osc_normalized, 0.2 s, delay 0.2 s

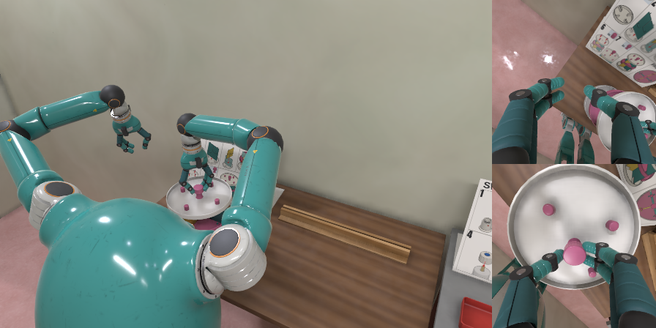R 435 91 1001, -1 -3 -100, 81 -58 1, 24, tips 0 -22 145, 12 20 146, -12 19 146. L 464 338 1096, 33 7 -94, 43 -90 9, 29, tips 0 24 146, 12 -22 146, -12 -22 147. Base. Camera -431 -471 1753, 77 34 -55, 38 -92 -3

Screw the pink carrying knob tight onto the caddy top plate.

[0.002, 0.000, 0.005, -0.007, -0.017, -0.575, 0.84, 0.000, -0.012, 0.006, 0.000, 0.005, 0.004, 0.000, 0.005, 0.001, 0.000, 0.000, 0.000, 0.000, 0.000, 0.000, 0.54, 0.000, 0.000, 0.000, 0.000, 0.000, 0.000, 0.000, 0.000, 0.000, 0.000, 0.000, 0.000]
